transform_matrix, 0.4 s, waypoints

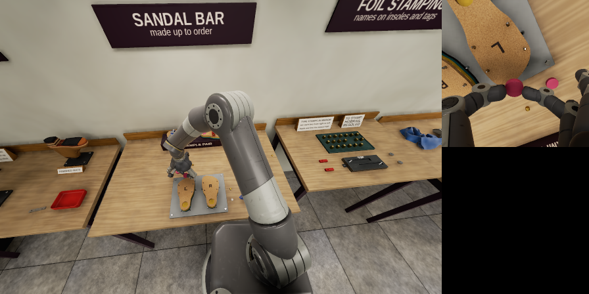R 475 364 910, 0 0 -100, 47 88 1, 23, tips 0 -26 158, 30 105 171, 0 20 160, -30 106 171. Base. Camera 18 156 1701, 65 -1 -76, -1 -100 0
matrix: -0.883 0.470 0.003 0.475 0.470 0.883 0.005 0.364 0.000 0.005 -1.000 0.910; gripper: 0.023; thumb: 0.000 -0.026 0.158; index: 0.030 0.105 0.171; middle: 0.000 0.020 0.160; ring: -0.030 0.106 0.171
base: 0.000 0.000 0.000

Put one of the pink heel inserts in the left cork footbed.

matrix: -0.962 0.272 -0.003 0.325 0.272 0.962 0.005 0.355 0.004 0.004 -1.000 0.919; gripper: 0.008; thumb: 0.000 -0.023 0.157; middle: 0.000 0.016 0.158; ring: -0.030 0.105 0.171
